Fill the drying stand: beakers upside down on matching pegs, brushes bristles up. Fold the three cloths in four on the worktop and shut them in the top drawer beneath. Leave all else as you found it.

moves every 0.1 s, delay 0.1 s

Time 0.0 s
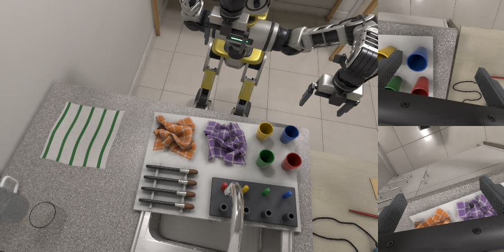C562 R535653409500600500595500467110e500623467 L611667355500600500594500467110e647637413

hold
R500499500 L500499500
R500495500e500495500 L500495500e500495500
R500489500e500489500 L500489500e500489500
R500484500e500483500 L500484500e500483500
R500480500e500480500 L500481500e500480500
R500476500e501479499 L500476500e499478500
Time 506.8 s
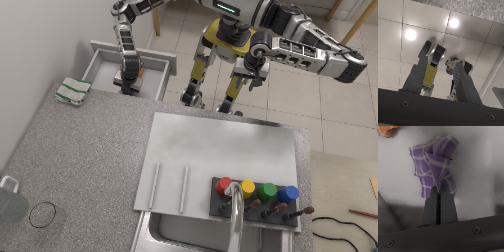C562 R438732412473596501594527478003e437680482 L558687391500600500402500522039e628644380

R513510496
R514510496
R514509496
R513509496
R514509496
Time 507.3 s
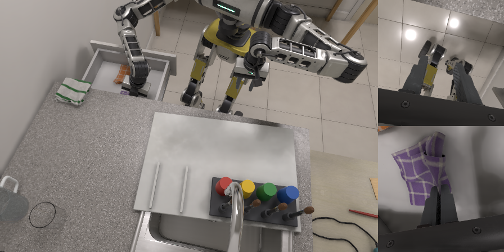C562 R445738410472596501594527478003e440683478 L558687391500600500402500522039e628644380

R514508497500500499500
R514508497
R514507497
R514506496500500499500
R513505496e506508496
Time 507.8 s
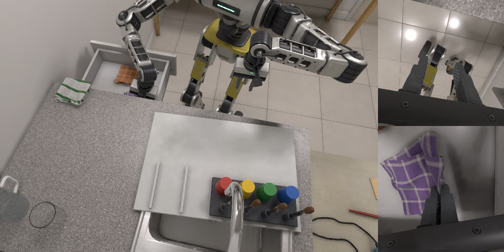C562 R453742409474596501594526478003e442685475 L558687391500600500402500522039e628644380

R512504497499500499500
R509503498
R506501498
R503501499
hold
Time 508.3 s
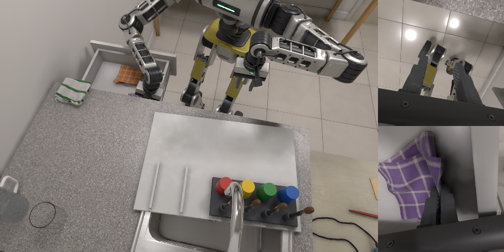C562 R458743408475597500594525477003e444688474 L558687391500600500402500522039e628644380

hold
R500501500500500498500
R500501500500499497510
R500501500499499495505
R500500500498500494506
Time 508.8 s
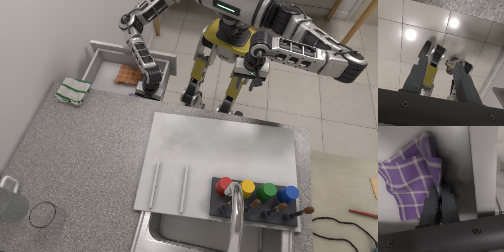C562 R458744408479598500595521478006e444688475 L558688391500600500402500522039e628644380

R499499500498500493500
R500500500498499493508
R500500500498500493500
R500500500498500493503
R501499500498500494500
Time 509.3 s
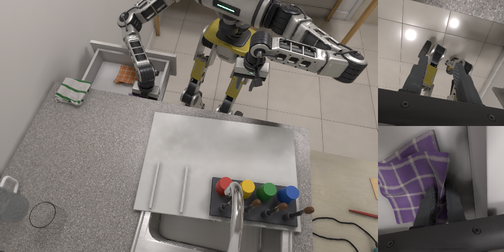C562 R458743408492600496597507478018e442688479 L558687391500600500402500522039e628644380

R503498499499499495500
R504496499499499496500
R504494498499500496500
R504493499499500496500
R505492499499500497500
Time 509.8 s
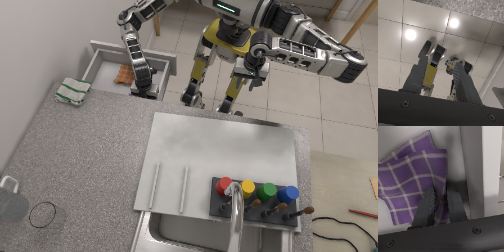C562 R460741407501600495598498478018e441687480 L558687391500600500402500522039e628644380

R504488500
R502483502500500499503
R500480503
R499478503500501500507
R496476504500503499500
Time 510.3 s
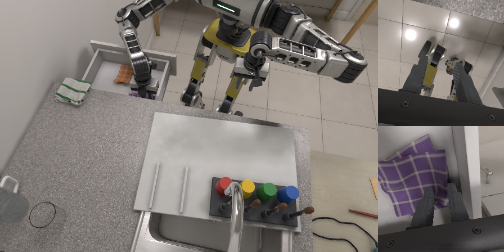C562 R461732408502600494597497478028e440684480 L558687391500600500402500522039e628644380

R493475506500505499509
R490475507499506498500
R489475508499507498509
R488475508500507498500
R490477508500506498504
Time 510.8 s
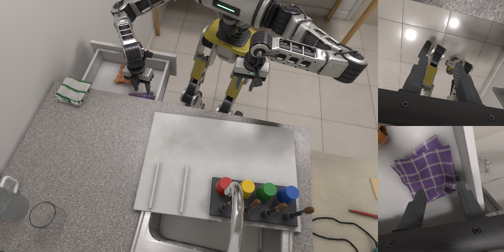C562 R455718412505600493594493467046e436678484 L558687391500600500402500522039e628644380

R492483506500505499500
R495489503500503500500
R497494501
hold
hold
